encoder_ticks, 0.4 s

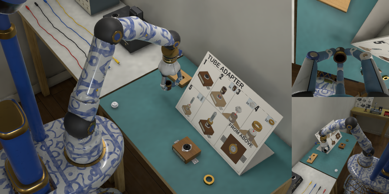R joints -25 29 -18 102 11 51 95, 513 92 119, 0 1 -100, -5 -100 -1, 26, tips 0 -21 146, 17 10 146, -19 10 146. Torso joints 527. Base. Camera -247 -885 1423, 37 55 -75, 84 -55 0
1761,2374,1843,3207,2178,2628,3128,26,0,-21,146,17,10,146,-19,10,146,527,0,0,2048

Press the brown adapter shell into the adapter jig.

1960,2245,1934,3387,2101,2570,2448,11,0,-6,139,-2,-2,135,2,-1,134,526,0,0,2048
